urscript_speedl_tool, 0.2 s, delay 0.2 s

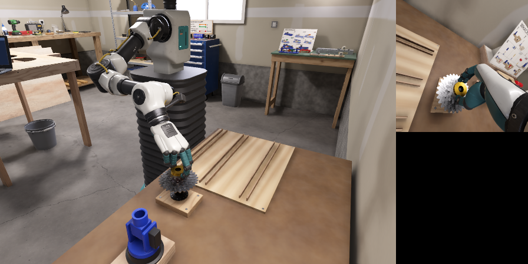R -57 394 564, 1 100 1, 66 0 -75, 36, tips 12 24 124, 24 71 125, 7 80 126, -10 41 57, -21 40 52. Base. Camera 1300, 0 44 90, 100 0 0

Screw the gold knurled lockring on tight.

speedl(in_tool([0.000, 0.000, 0.000, -0.02, 0.01, 1.53]), a=5)
rq_move(199)
set_thumb([-0.005, 0.000, 0.000])
set_index([0.000, 0.000, 0.000])
set_middle([0.000, 0.000, 0.000])
set_ring([0.000, 0.000, 0.000])
set_little([0.000, 0.000, 0.000])
set_base([0.000, 0.000, 0.00])
